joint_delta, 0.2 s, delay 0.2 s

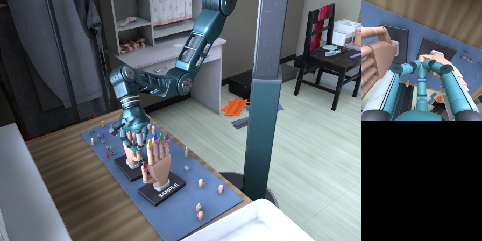R joints -57 37 84 37 -102 125, 299 454 136, 1 -1 -100, 59 -81 1, 4, tips 0 -11 153, 9 5 153, -9 5 153. Torso joints 682. Base. Camera -41 1267 783, 19 -82 -53, -98 -20 -4

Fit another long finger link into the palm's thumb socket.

R503527503502482526509t500494499i505503500m495503499 B500500500
